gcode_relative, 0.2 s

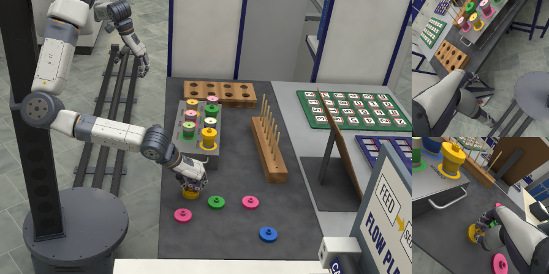R 339 -539 29, 3 4 -100, 100 -9 3, 8, tips 16 38 122, 24 61 124, 6 60 123, -10 40 61, -21 40 55. L 267 83 130, -23 18 -96, -78 55 29, 96, tips 15 12 123, 21 -106 124, 4 -106 125, -13 -107 122, -28 -104 102. Base. Camera 1 -1544 953, 29 77 -57, 95 -30 7

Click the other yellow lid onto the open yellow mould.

T1 G91 G1 X0.4 Y-0.2 Z26.6 A0.0 B0.0 C0.0 S0.0
T1 M100 (thumb) -0.1 2.0 0.1
T1 M100 (index) -0.5 -1.1 0.0
T1 M100 (ring) 0.1 -0.1 -2.4
T1 M100 (little) -0.5 -0.2 -1.4
